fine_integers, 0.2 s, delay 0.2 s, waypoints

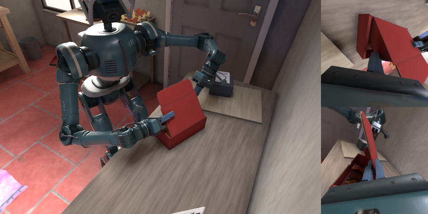R 491 -8 144, 2 100 -1, 79 -1 61, 8. L 461 161 126, -2 -58 -82, -4 -81 58, 0. Base. Camera 947 -454 742, -57 49 -66, 64 77 2
49107,-790,14361,-8493,-16873,-16811,819,46086,16078,12573,25238,-636,-85,0,0,0,0

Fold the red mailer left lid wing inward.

48750,-722,13705,-8016,-17305,-17277,590,45928,16985,12721,25281,-633,-57,83,1,-37,2
